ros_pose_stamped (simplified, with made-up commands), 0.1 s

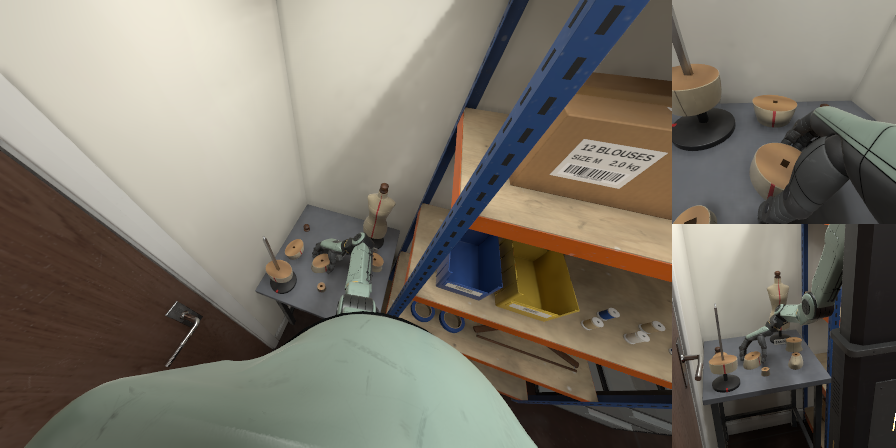R 543 266 31, -39 23 -89, 51 86 0, 86, tips 20 3 149, 27 107 150, 5 108 150, -16 109 146. Base. Head 21 52. Camera 100 27 975, 57 22 -79, 36 -93 0
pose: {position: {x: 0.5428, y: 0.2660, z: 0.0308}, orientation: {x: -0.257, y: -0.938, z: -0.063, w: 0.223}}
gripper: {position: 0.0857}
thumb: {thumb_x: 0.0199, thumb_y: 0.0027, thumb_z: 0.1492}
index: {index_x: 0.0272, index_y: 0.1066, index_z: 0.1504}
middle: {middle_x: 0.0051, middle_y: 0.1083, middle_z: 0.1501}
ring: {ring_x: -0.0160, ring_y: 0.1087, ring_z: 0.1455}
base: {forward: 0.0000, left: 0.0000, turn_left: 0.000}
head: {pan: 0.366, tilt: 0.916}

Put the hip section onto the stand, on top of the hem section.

gripper: {position: 0.0689}
thumb: {thumb_x: 0.0199, thumb_y: 0.0117, thumb_z: 0.1492}
index: {index_x: 0.0272, index_y: 0.0971, index_z: 0.1503}
middle: {middle_x: 0.0051, middle_y: 0.0978, middle_z: 0.1500}
ring: {ring_x: -0.0160, ring_y: 0.0987, ring_z: 0.1455}
base: {forward: 0.0001, left: 0.0000, turn_left: 0.000}
